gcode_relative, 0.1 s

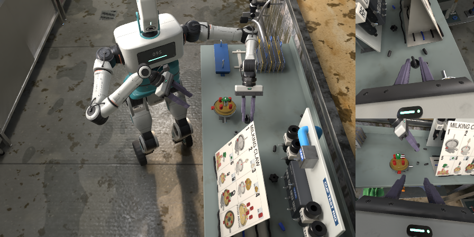R 408 48 196, 45 62 -64, 81 -59 0, 60. L 579 290 110, 58 -29 -76, -45 -89 -1, 28. Base. Camera 1321 -347 1327, -58 21 -79, 40 91 -5

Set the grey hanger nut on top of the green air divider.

T2 G91 G1 X-17.2 Y-4.4 Z13.4 A0.0 B0.0 C-0.3 S19.0
